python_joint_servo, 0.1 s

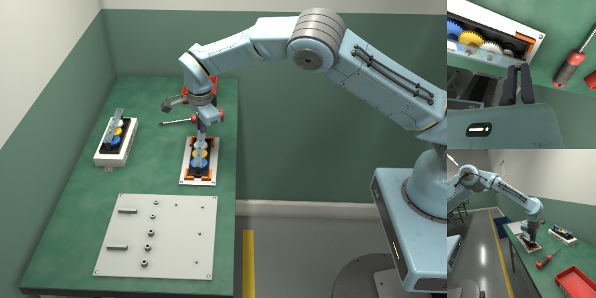R joints 4 54 -28 74 8 68 93, 655 -200 62, 0 0 -100, 54 -84 0, 8. Torso joints 440. Base. Camera 555 698 741, 3 -76 -65, -100 -4 0
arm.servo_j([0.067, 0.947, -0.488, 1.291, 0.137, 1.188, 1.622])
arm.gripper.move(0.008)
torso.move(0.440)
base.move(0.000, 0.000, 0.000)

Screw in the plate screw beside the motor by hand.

arm.servo_j([0.003, 0.978, -0.622, 1.299, 0.250, 1.231, 2.005])
arm.gripper.move(0.000)
